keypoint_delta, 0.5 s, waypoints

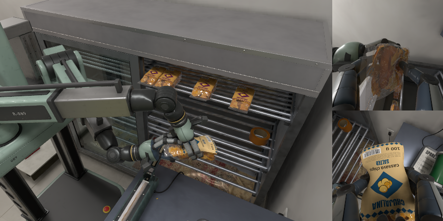R 107 604 532, 44 90 2, 5 0 -100, 45, tips 0 -35 146, 12 27 147, -12 28 147. L 53 591 525, 96 -26 -6, 26 97 -2, 47, tips 0 34 145, 12 -31 147, -12 -30 147. Camera 899, 0 63 78, 100 0 0

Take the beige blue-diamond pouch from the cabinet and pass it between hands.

R503512499502501481497501511t500502500i500498500m500497499 L470503559500496531502505527t500498500i500500500m500500500
